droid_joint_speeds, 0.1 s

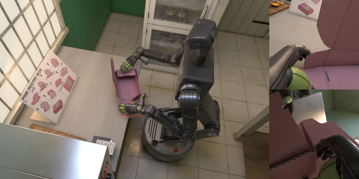R joints 10 20 -3 91 106 -66 -109, 487 -121 862, 58 62 -53, -15 71 69, 56, tips 15 11 124, 21 81 125, 4 82 126, -12 82 121, -28 84 109. L joints -18 13 -6 132 15 -54 59, 399 130 837, 35 -68 -65, -89 -46 1, 87, tips 16 -7 125, 20 -105 121, 4 -112 118, -13 -115 117, -28 -112 97. Torso joints 401. Base. Camera 252 847 2075, 8 -56 -83, -98 -21 4

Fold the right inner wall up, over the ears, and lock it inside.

[0.00, 0.00, 0.00, 0.00, 0.00, 0.00, 0.00, 0.43, 0.000, 0.000, 0.000, -0.001, 0.004, 0.010, 0.000, 0.000, 0.000, 0.000, 0.000, 0.000, 0.000, 0.000, 0.000, 0.00, 0.00, 0.00, 0.00, 0.00, 0.00, 0.00, 0.20, 0.003, -0.013, 0.009, -0.001, 0.017, 0.009, 0.000, 0.015, 0.009, 0.000, 0.000, 0.000, 0.000, 0.010, 0.011, 0.000, 0.000, 0.000, 0.00]
